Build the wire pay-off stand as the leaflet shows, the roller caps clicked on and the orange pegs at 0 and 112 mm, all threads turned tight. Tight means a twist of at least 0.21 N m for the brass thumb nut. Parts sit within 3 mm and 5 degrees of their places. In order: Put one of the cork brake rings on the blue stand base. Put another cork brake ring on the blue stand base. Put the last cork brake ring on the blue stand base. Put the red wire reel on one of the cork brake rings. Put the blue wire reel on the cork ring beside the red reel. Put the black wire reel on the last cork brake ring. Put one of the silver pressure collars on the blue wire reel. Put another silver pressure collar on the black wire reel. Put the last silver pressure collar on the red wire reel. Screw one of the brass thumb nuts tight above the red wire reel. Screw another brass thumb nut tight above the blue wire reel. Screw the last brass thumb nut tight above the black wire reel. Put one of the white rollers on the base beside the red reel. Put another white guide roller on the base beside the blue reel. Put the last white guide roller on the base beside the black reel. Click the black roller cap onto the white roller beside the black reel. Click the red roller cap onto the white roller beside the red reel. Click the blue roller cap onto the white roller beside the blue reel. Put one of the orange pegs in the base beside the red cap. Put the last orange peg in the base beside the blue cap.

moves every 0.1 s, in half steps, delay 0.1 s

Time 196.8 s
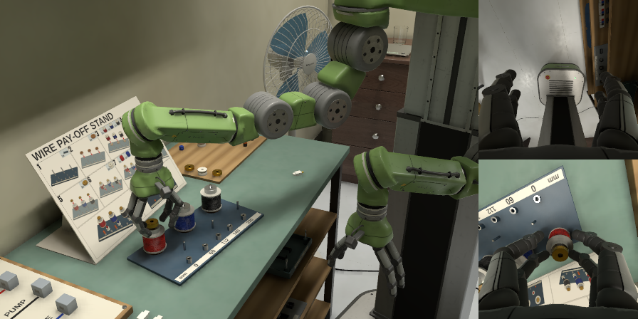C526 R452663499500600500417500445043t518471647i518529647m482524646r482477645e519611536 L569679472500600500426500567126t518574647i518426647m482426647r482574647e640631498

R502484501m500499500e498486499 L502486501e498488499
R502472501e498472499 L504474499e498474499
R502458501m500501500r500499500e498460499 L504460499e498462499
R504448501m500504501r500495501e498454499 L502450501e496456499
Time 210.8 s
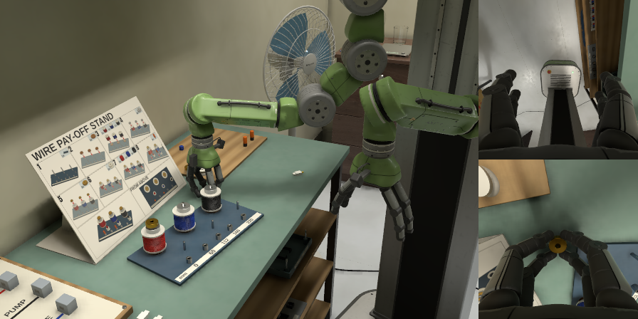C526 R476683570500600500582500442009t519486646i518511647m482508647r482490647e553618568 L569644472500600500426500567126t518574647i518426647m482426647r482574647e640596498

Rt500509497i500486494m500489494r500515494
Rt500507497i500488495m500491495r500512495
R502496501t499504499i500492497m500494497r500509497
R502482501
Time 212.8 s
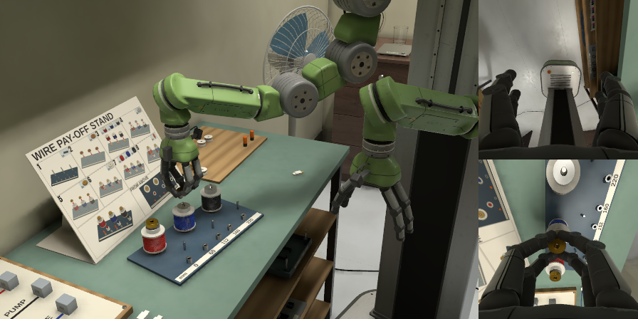C526 R465657525501600500587500450000t519490645i518506646m482505645r482493646e537605552 L569644472500600500426500567126t518574647i518426647m482426647r482574647e640596498

Rt499503499i500493497m500494498r500508497
hold
R504496501499500502500
Rm500494497
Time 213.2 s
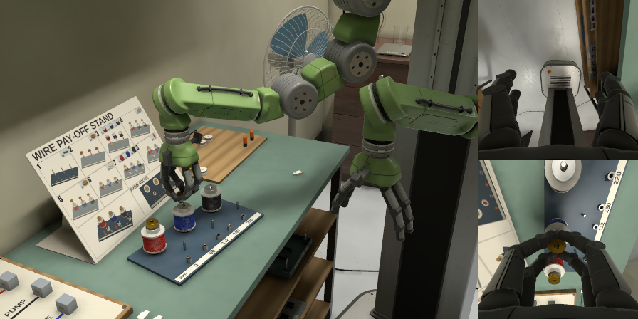C526 R465658525500600500587500450001t519490646i518507646m482506646r482493646e537606552 L569644472500600500426500567126t518574647i518426647m482426647r482574647e640596498

hold
R502498501
hold
hold
R503502499
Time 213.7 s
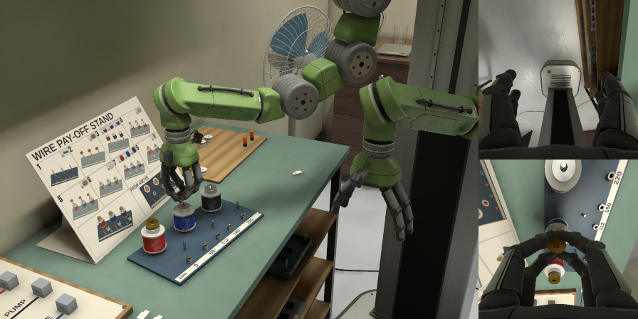C526 R465658525500600500587500450001t519490646i518507646m482505645r482493646e537606552 L569644472500600500426500567126t518574647i518426647m482426647r482574647e640596498

R503506497
R503508497
R503508499
R502510501
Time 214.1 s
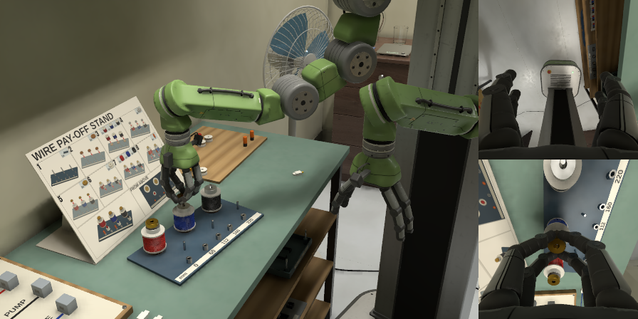C526 R465660524500600500587500450001t519490646i518507646m482505645r482493646e537606552 L569644472500600500426500567126t518574647i518426647m482426647r482574647e640596498

R502508501
R502506501
R504506501
hold
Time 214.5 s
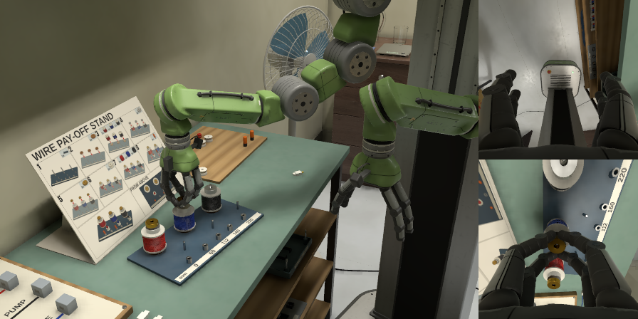C526 R465662524500600500587500450001t519490646i518507646m482505645r482493646e537607552 L569644472500600500426500567126t518574647i518426647m482426647r482574647e640596498

Rt500504498i500492496m500492496r500510495
Rt500503498i500493497m500494497r500509496
Rt499504498i500492496m500493496r500510495
R502500501500508500500t499506498i500489495m500490495r500513494
R502500501500544500500t499508497i500486494m500487494r500515493
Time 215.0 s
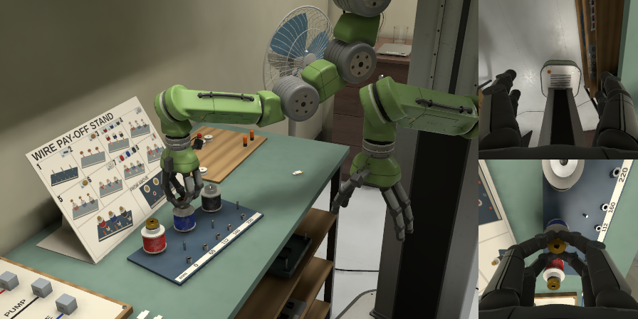C526 R465662525500600500586500450001t519490645i518507645m482506645r482493646e537607552 L569644472500600500426500567126t518574647i518426647m482426647r482574647e640596498

R502500501500582500500r500515493
R502500501500600500500i500487494
R504500501498604499500i500487493
R504500501498606499500
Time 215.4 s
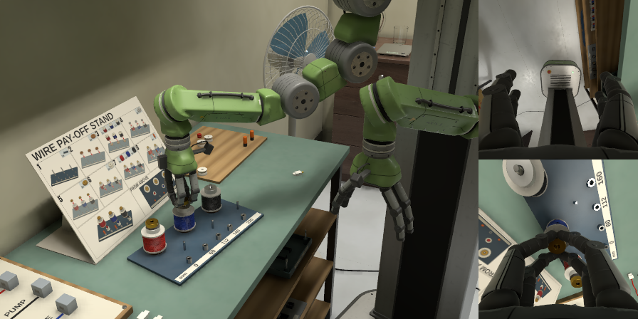C526 R465663524500600500543500410000t519491645i518506645m482505645r482494646e537605552 L569644472500600500426500567126t518574647i518426647m482426647r482574647e640596498

R506500502500606500500
R506500502500604500500
R506500500500604500500
R506500500501606498500
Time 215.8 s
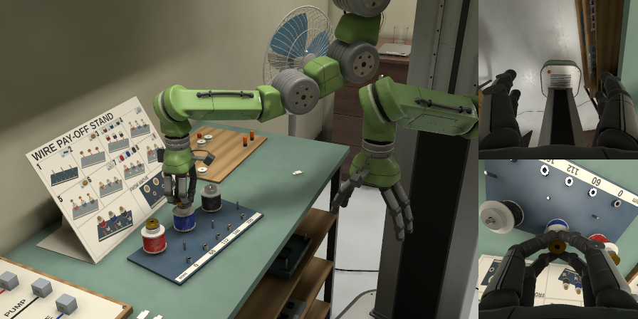C526 R465663525499600500466499406000t519491645i518506645m482505645r482494646e538603553 L569644472500600500426500567126t518574647i518426647m482426647r482574647e640596498

R508500501501606498500
R509500499500604500500
R509500499500604500500
R507500498498604499500
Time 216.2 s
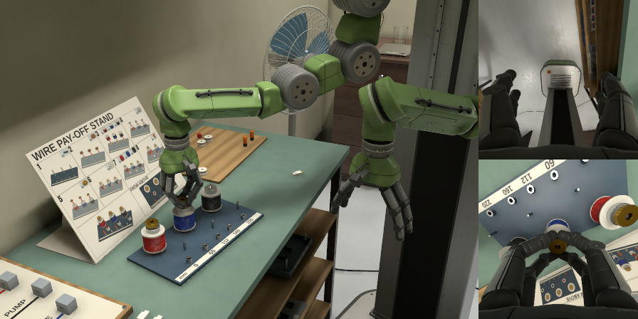C526 R465663525500600501410500457000t519492645i518507645m482506645r482494645e537599552 L569644472500600500426500567126t518574647i518426647m482426647r482574647e640596498

R507500498498606499500
R508500496500606500500
R508500496500604500500
R508500496500604500500
